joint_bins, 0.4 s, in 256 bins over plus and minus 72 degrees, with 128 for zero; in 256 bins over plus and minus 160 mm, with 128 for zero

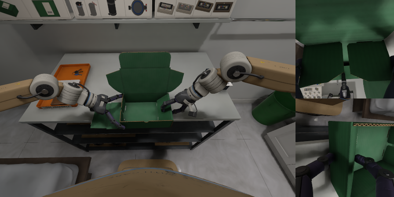R joints 78 36 -88 104 -58 2 63, 372 -97 827, -2 53 -85, -2 85 53, 35, tips 0 -27 146, 0 25 146. L joints 66 49 -86 104 -40 8 -40, 376 113 818, 5 -74 -67, 100 4 3, 126, tips 0 87 138, 0 -81 141. Torso joints 452. Base. Head 0 54. Camera 99 0 1311, 58 0 -81, 0 -100 0

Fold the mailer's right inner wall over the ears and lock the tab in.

146 93 114 116 100 121 156 67 128 128 128 128 129 128 128 128 128 128 128 128 128 255 128 128 128 128 128 128 128 128 128 128 128 128
